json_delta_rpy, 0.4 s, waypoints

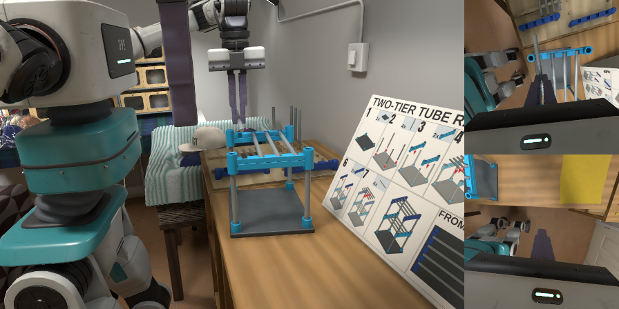R 299 -366 341, 0 -1 -100, 0 -100 1, 0. L 385 71 237, -1 2 -100, 100 -1 -1, 8. Base. Camera 333 -706 406, 4 95 -32, 100 -6 -6

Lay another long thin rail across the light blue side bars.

{"right": {"position": {"x": 0.1, "y": 0.3, "z": 0.3}, "rotation": {"roll": 0.1, "pitch": 0.0, "yaw": 0.0}}, "left": {"position": {"x": 0.6, "y": -46.1, "z": -32.4}, "rotation": {"roll": -0.5, "pitch": -0.2, "yaw": -1.0}, "grip": 0.00}}
